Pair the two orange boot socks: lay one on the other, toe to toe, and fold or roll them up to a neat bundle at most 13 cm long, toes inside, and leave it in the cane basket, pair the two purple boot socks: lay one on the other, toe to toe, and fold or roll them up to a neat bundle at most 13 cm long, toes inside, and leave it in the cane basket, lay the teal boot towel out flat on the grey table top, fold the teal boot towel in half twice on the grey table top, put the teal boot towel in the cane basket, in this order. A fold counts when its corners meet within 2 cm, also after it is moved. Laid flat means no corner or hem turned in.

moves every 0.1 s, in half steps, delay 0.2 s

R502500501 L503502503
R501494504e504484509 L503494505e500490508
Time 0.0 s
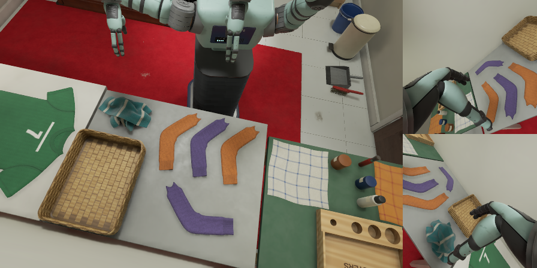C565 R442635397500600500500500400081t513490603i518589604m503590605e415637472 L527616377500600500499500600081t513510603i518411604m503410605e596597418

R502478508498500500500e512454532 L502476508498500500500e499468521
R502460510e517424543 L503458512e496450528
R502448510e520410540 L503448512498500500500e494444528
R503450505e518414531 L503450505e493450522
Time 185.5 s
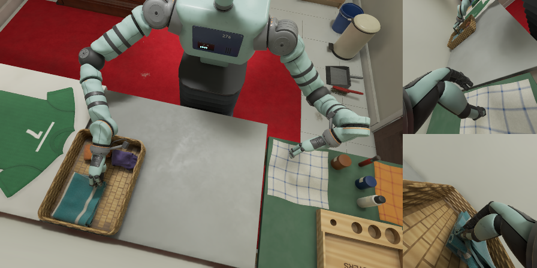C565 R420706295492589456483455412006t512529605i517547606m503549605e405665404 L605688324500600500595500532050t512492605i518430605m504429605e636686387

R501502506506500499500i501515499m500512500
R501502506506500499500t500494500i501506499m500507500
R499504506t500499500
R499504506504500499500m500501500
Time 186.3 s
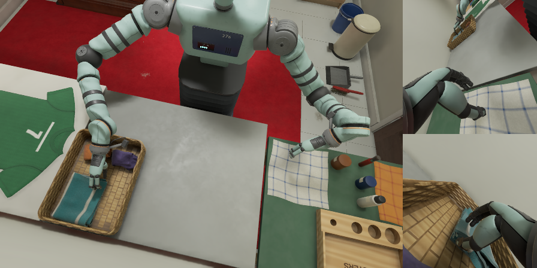C565 R420707297493593463482462409036t513515604i518564605m503564605e404662404 L605688324500600500595500532050t512492605i518430605m504429605e636686387

R499502506504500501500
R499502504506500501500
R500502502504500499500
hold
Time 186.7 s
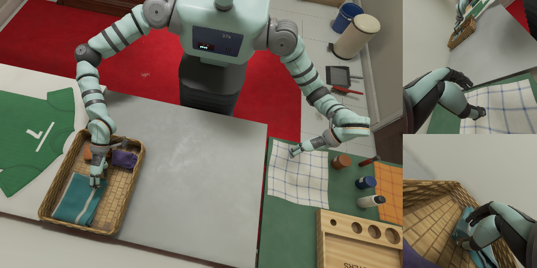C565 R420707298493594466482466408036t513515604i518564605m503564605e404661403 L605688324500600500595500532050t512492605i518430605m504429605e636686387

hold
hold
R503488505498502500500
R506478507498506500500
R508482508496518501500
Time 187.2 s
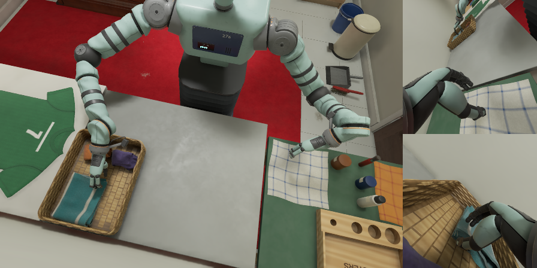C565 R421706298493594466481466408036t513515604i518564605m503564605e403660403 L605688324500600500595500532050t512492605i518430605m504429605e636686387

R508490508492528502500
R506496507491530504500
R505498505491532504500
R506498507490532502500
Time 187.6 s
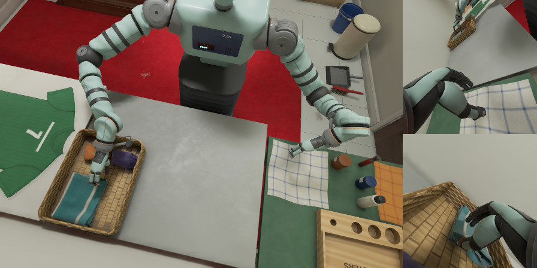C565 R422703299484592463464460416036t513515604i518564605m503564605e405664403 L605688324500600500595500532050t512492605i518430605m504429605e636686387

R506498507490532502500e523524484
R506496507491532504500
R506498507493530504500
R503500505493524504500
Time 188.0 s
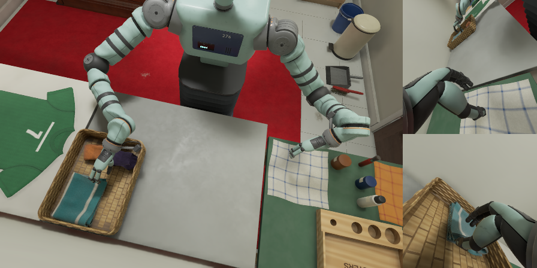C565 R423702300474589462446454430036t513515604i518564605m503564605e410671400 L605688324500600500595500532050t512492605i518430605m504429605e636686387

R503500503495518503500
R501500504498512500500
hold
hold
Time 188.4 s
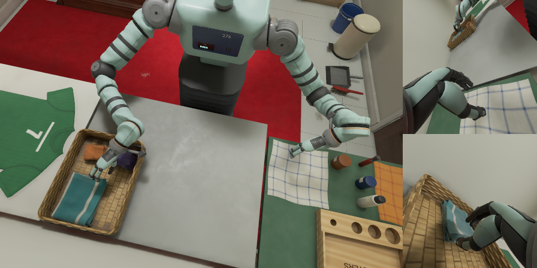C565 R423702301468587463438451438036t513515604i518564605m503564605e415675398 L605688324500600500595500532050t512492605i518430605m504429605e636686387

hold
R498504499500492500500t500494500i500506500m500505500
R497506497500482502500t500490500i500510500m500510500
R495506497500474502500
R493508496502470500500
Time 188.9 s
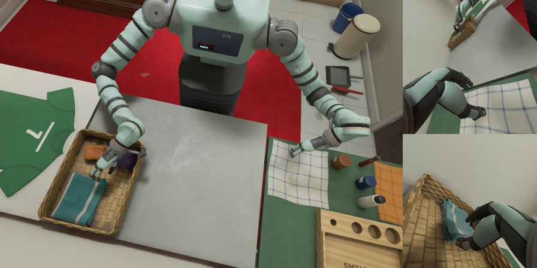C565 R423702300470587462441451436041t513513605i518567605m503566605e413674399 L605688324500600500595500532050t512492605i518430605m504429605e636686387

R492510494502468500500e469466516
R494510493502466501500
R492510494502466501500
R492508494500466500500
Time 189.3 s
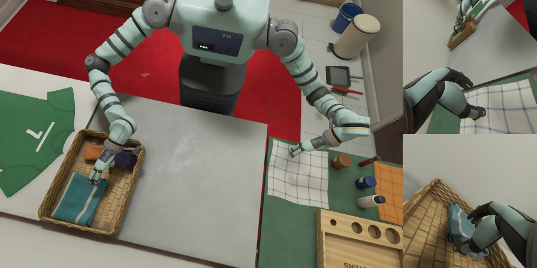C565 R422704299478588457458452423055t513505604i518573605m503574605e407668402 L605688324500600500595500532050t512492605i518430605m504429605e636686387

R492510494500468500500
R492516492502472500500
R494524493502482500500
R496526493500492500500
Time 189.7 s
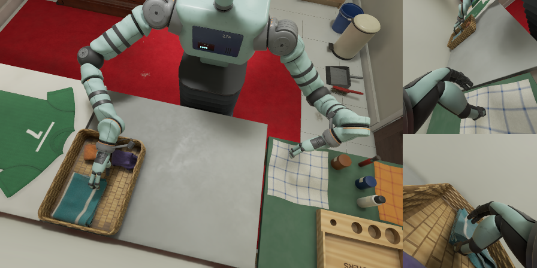C565 R420707296489588454480453414056t513505604i518573605m503574605e404663404 L605688324500600500595500532050t512492605i518430605m504429605e636686387

R498522490
R497516488
R497508488
R498504490
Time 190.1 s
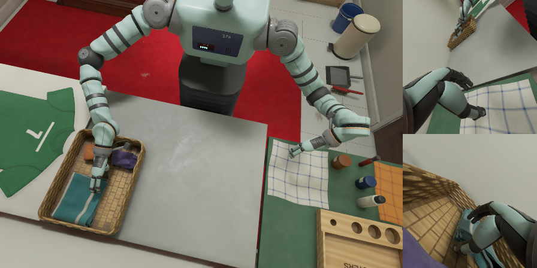C565 R419711294491588454484453413056t513505604i518573605m503574605e406665403 L605688324500600500595500532050t512492605i518430605m504429605e636686387

R498502490
R498500490
R498496492
R499490494
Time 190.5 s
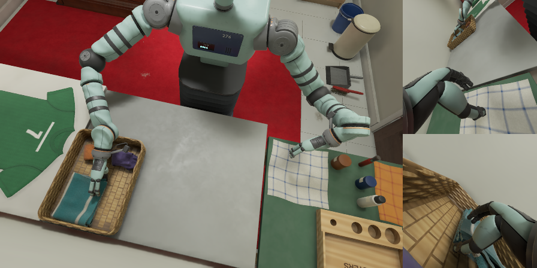C565 R419711291491588454483453413056t513505604i518573605m503574605e407665401 L605688324500600500595500532050t512492605i518430605m504429605e636686387

R499488494
R498492492
R499496496
hold
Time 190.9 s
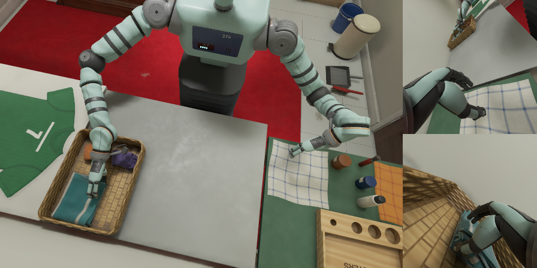C565 R419709290491588454483453413056t513505604i518573605m503574605e407664399 L605688324500600500595500532050t512492605i518430605m504429605e636686387

hold
hold
R499498502
R499494502
R501490504
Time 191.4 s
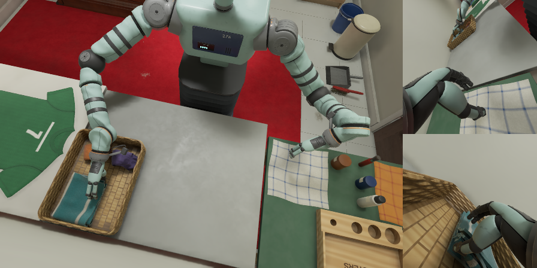C565 R419708289491588454483453413056t513505604i518573605m503574605e407663399 L605688324500600500595500532050t512492605i518430605m504429605e636686387

R501490504
R499492506
R502496510e495488503
R503498512
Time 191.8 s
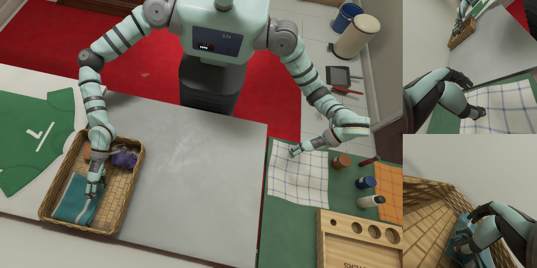C565 R419706290491588454483453413056t513505604i518573605m503574605e406662400 L605688324500600500595500532050t512492605i518430605m504429605e636686387

R500498510
R500500508
hold
hold
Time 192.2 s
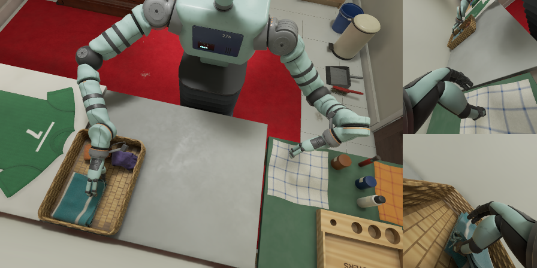C565 R419706292491588454483453413056t513505604i518573605m503574605e405661401 L605688324500600500595500532050t512492605i518430605m504429605e636686387

R503504512498500499500t500504500i500496500m500497500
R505506521t500509500i500491500m500492500
R506508523t500503500i500495500m500494500
R506510523498502500500t500505500i499497500m500499500
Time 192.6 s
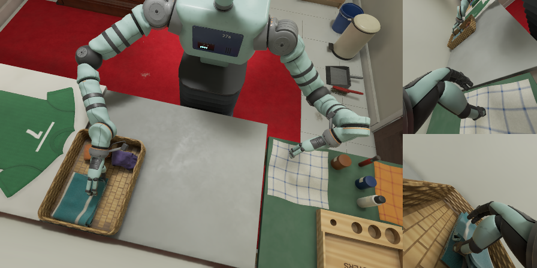C565 R420706294491588453483452414049t513509604i518570605m503571605e404662403 L605688324500600500595500532050t512492605i518430605m504429605e636686387

R504514524t500501500i500498500m500498500
R503516520500500500500t500504500i500495500m500495500
R504516516t500504500
R503518514t500504500m500495500
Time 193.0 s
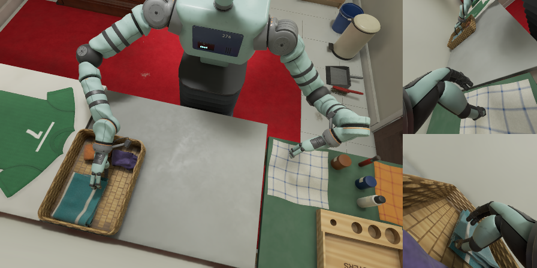C565 R420708298491587452483451414042t513512604i518566605m503567605e403664407 L605688324500600500595500532050t512492605i518430605m504429605e636686387

R502516508t500503500i500498500m500499500
R501514504t500508499i500495499m500497499
R500512500t500501500i500499500m500499500
hold
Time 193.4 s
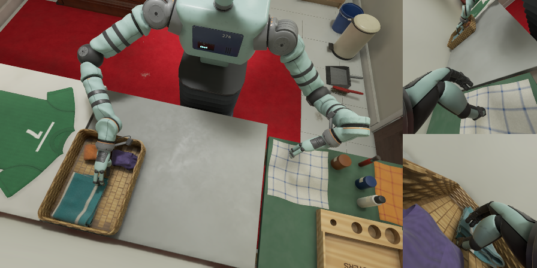C565 R421712300491588453483452414032t513517604i518561605m503562605e403666408 L605688324500600500595500532050t512492605i518430605m504429605e636686387

R500504500
hold
Ri500501500
Rt500497500
hold
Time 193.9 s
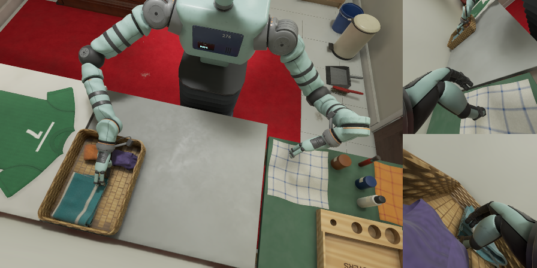C565 R421713300491588453483452414030t513519604i518562605m503561605e404667408 L605688324500600500595500532050t512492605i518430605m504429605e636686387

R500504498t500496501
R499504496
R499506494t500496501
R498508492
R496508491
R496508491
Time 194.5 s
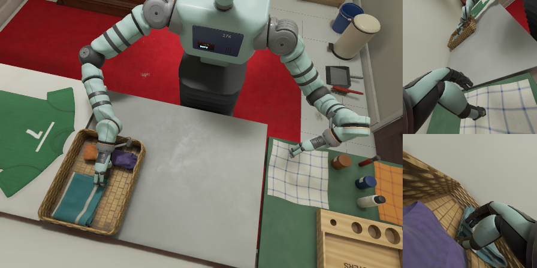C565 R421712299491588453483452414032t512517605i518562605m503561605e404667406 L605688324500600499595500532050t512492605i518430605m504429605e636686387

R498508490
R498508492
hold
hold
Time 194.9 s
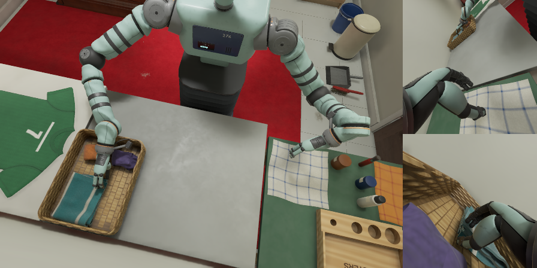C565 R420712297491588453483452414032t513517605i518562605m503561605e405667405 L605688324500600500595500532050t512492605i518430605m504429605e636686387

hold
R497506497t500493500i500503500m500503500
R497504495498498500500t500486500i500508500m500509500
R498502492t500480499i500513500m500513500
R498502492t499480499
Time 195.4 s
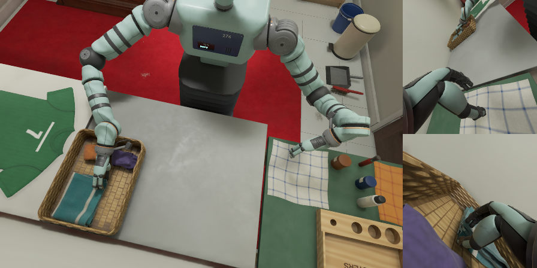C565 R420712296491587452483452414038t513515604i518565605m503565605e405666405 L605688324500600499595500532050t512492605i518430605m504429605e636686387

R499504494t499481498
R499506496t499482498
R497506497t500483497m500501500
R497506497t500484498
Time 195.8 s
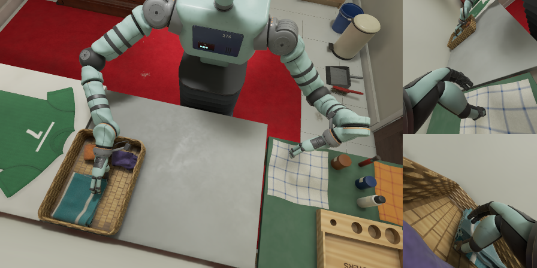C565 R420711294491587452484451414056t513506604i518575605m503574605e406666403 L605688324500600500595500532050t512492605i518430605m504429605e636686387

R497506497
R499508496t500489498
R500508498t500491498
Rt500493498
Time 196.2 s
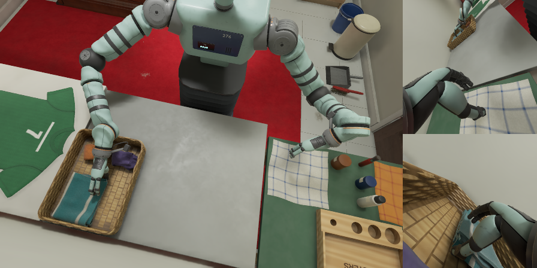C565 R420710293491587452484451414063t513499604i518575605m503575605e406665402 L605688324500600500595500532050t512492605i518430605m504429605e636686387

Rt500494498
Rt500496498
Rt500497499
R499506502498502500500t501500499
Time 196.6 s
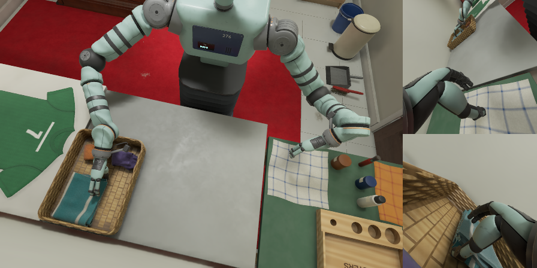C565 R420710293491588452484452414064t513498603i518575605m503575605e406665402 L605688324500600500595500532050t512492605i518430605m504429605e636686387

R497504505
R498500500
R497494497
R499492496t499502501
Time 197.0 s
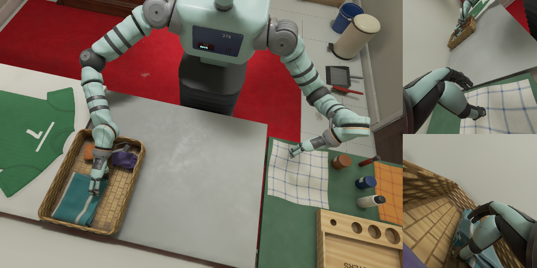C565 R419711293491587452483451414064t514499602i518575605m503575605e406666402 L605688324500600500595500532050t512492605i518430605m504429605e636686387

R499492496t499505502
R499496494
R499500494
R499504494
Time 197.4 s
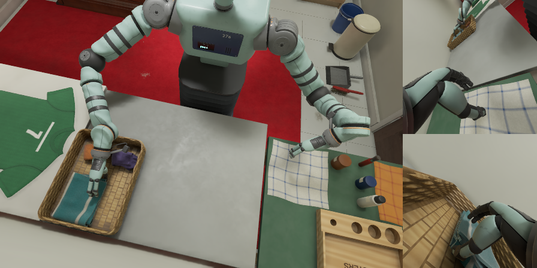C565 R419709291491587452483451414060t513502604i518575605m503575605e406665401 L605688324500600499595500532050t512492605i518430605m504429605e636686387

R499508496
hold
hold
hold
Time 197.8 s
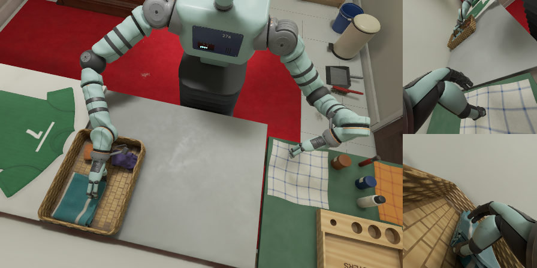C565 R419710290491587452483451415059t513503604i518575605m503575605e407665400 L605688324500600500595500532050t512492605i518430605m504429605e636686387

R500496502t500500501
R500492500
R500490498e499486494
R500490498e499486494
R499492496e501490494
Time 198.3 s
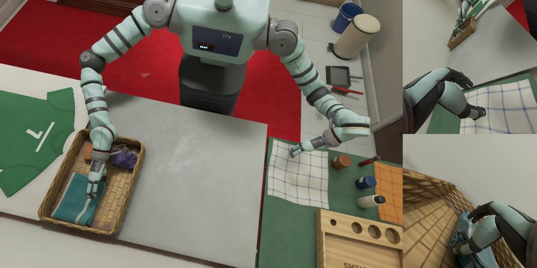C565 R419708290491587452483451415059t513503605i518575605m503575605e407664400 L605688324500600500595500532050t512492605i518430605m504429605e636686387

R497494497
R497498497
R499502496
R500506498
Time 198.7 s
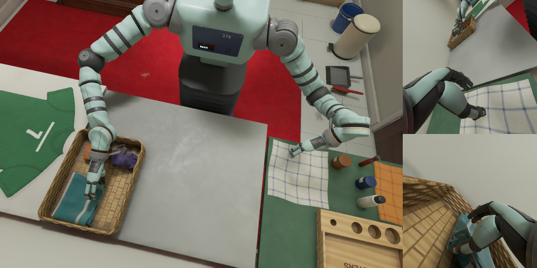C565 R418707289491587452483451414059t513503605i518575605m503575605e407662399 L605688324500600500595500532050t512492605i518430605m504429605e636686387

R500508498
R500510498
R500508500
R500504500
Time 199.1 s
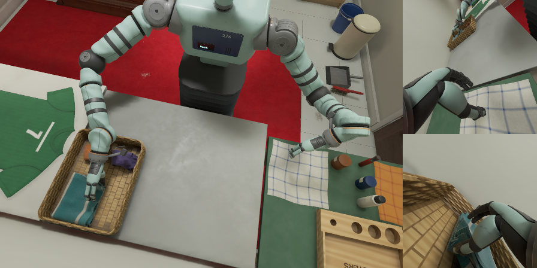C565 R418708288491587452483451414059t513503605i518575605m503575605e408663398 L605688324500600500595500532050t512492605i518430605m504429605e636686387

R500502500
hold
hold
R501498506
R502496508
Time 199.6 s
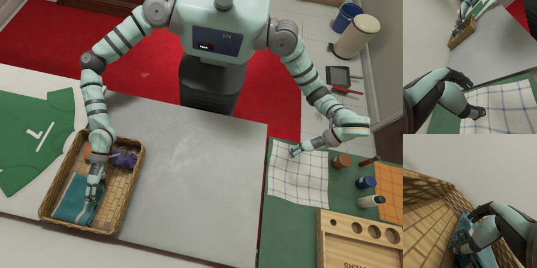C565 R418709287491587452483451414059t513503605i518575605m503575605e408664398 L605688324500600500595500532050t512492605i518430605m504429605e636686387

R500496510
R501496512
R504494516
R502492518
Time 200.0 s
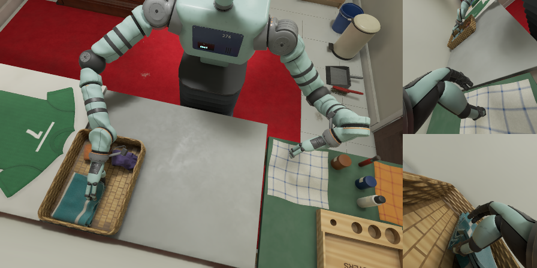C565 R418708289491587452483451415059t513503605i518575605m503575605e407663399 L605688324500600500595500532050t512492605i518430605m504429605e636686387

R503492520
R505492521
R503492522
R503492522
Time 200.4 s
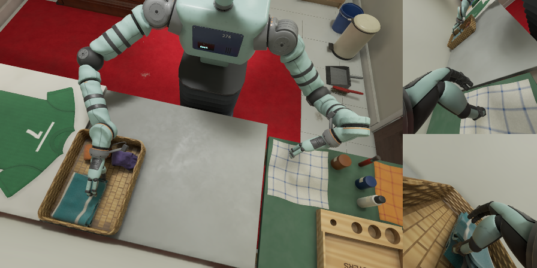C565 R419705293491587452483451415059t513503605i518575605m503575605e405662403 L605688324500600500595500532050t512492605i518430605m504429605e636686387

R503496514
hold
hold
R500500502500508500500
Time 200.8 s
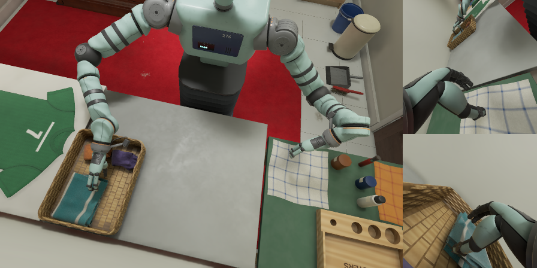C565 R420704296490587452483451415059t513503605i518575605m503575605e403662405 L605688324500600500595500532050t512492605i518430605m504429605e636686387

R501498504500518498500
R501496504500528498500
R503496505500534498500e517518484
R503496505500536498500
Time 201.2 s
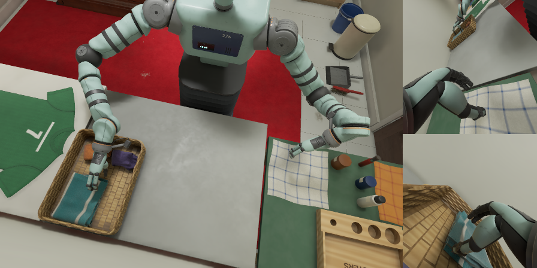C565 R420704296486587453472451417059t513503605i518575605m503575605e405664404 L605688324500600500595500532050t512492605i518430605m504429605e636686387

R503496503500536498500
R503496503500536498500
R503496505500536498500
R501496506500536498500
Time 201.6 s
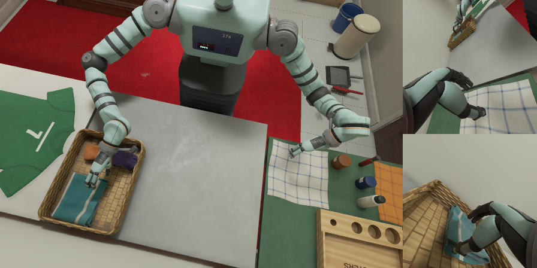C565 R420702297475588458449452429059t513503605i518575605m503575605e410670399 L605688324500600500595500532050t512492605i518430605m504429605e636686387

R501496504498536499500
R501498504498530500500
R501498504500522500500e524508480
hold
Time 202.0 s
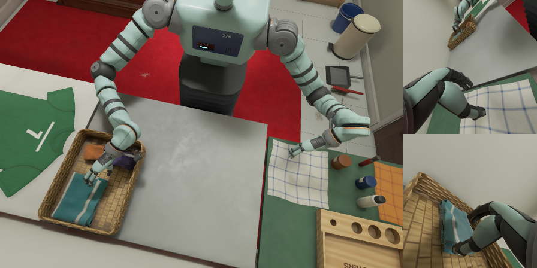C565 R420702298468588464433452443059t513503605i518575605m503575605e418675394 L605688324500600500595500532050t512492605i518430605m504429605e636686387

hold
hold
R502488508504494499500t500496499i500504500m500504500
R503474514509486496500t500491499i500510500m500510500
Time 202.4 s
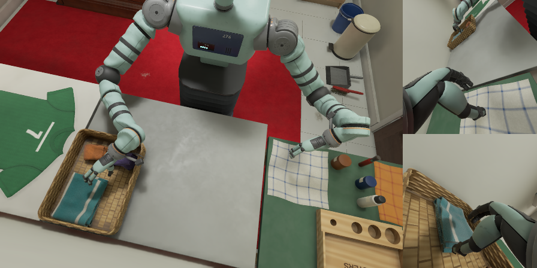C565 R420701298465588467430452447059t513503605i518575605m503575605e419675393 L605688324500600500595500532050t512492605i518430605m504429605e636686387

R505462519513478495500t500487498i500511500m500514500
R506452525515474494500
R506450534517472494500t500494499i500505499
R508452541519472491500
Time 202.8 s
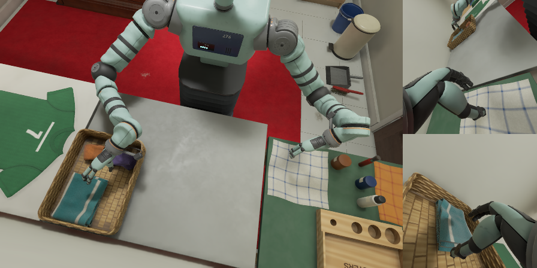C565 R421695301472591470436459436080t513493604i518586605m503586606e413671397 L605688324500600500595500532050t512492605i518430605m504429605e636686387

R511460555519472491500e455456537
R515466570519472491500
R516474585518474490500
R516478591518476490500
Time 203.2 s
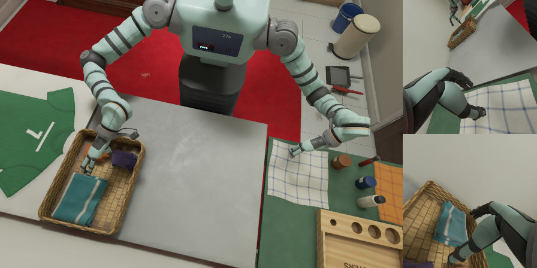C565 R425684314484596479452473417081t513490603i518589604m503590605e403662405 L605688324500600500595500532050t512492605i518430605m504429605e636686387

R517480595519478491500
R517482595519478491500
R518482594519476491500
R518482592518478490500
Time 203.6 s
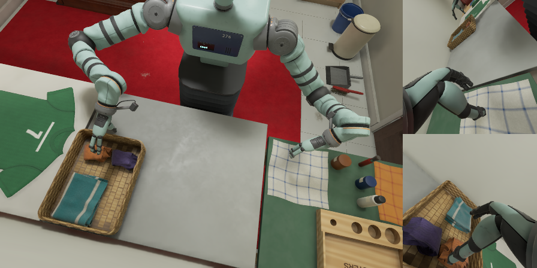C565 R429679334493599489466487407081t513490603i518589604m503590605e395652420 L605688324500600500595500532050t512492605i518430605m504429605e636686387

R514486577515482492500
R509490555511486493500
R506494532
R500500510504498499500
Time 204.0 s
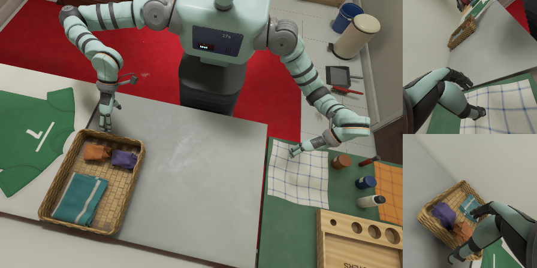C565 R432676350498600497479497402081t513490603i518589604m503590605e391640433 L605688324500600500595500532050t512492605i518430605m504429605e636686387

R500502502502500500500
hold
hold
hold
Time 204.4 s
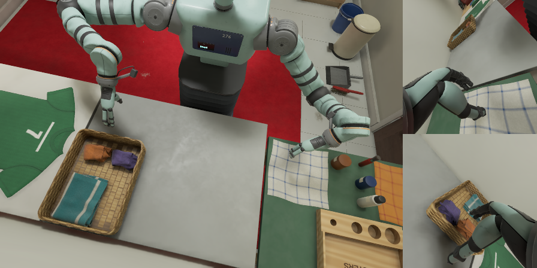C565 R433675352500600500481500402081t513490603i518589604m503590605e391639434 L605688324500600500595500532050t512492605i518430605m504429605e636686387

hold
hold
hold
hold
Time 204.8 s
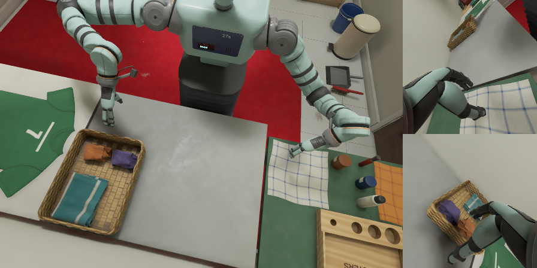C565 R433675352500600500481500402081t513490603i518589604m503590605e391639434 L605688324500600500595500532050t512492605i518430605m504429605e636686387

hold
hold
hold
hold
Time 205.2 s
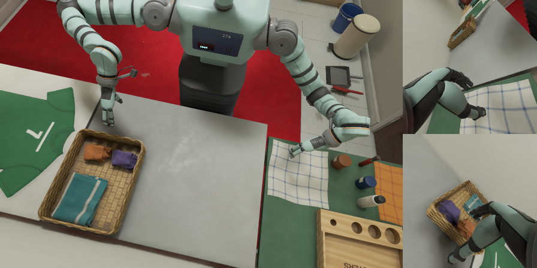C565 R433675352500600500481500402081t513490603i518589604m503590605e391639434 L605688324500600500595500532050t512492605i518430605m504429605e636686387

done
